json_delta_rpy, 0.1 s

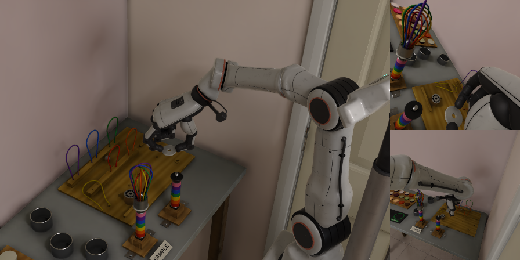R 556 -81 177, 4 0 -100, 81 59 3, 19, tips 24 39 154, 24 94 157, 9 64 90, -15 61 79, -31 59 72. Base. Camera -148 1135 1395, 36 -69 -63, -86 -50 6

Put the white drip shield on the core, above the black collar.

{"arm": {"position": {"x": -11.1, "y": 9.2, "z": -0.4}, "rotation": {"roll": -0.1, "pitch": 0.3, "yaw": 2.4}, "grip": 0.03}}
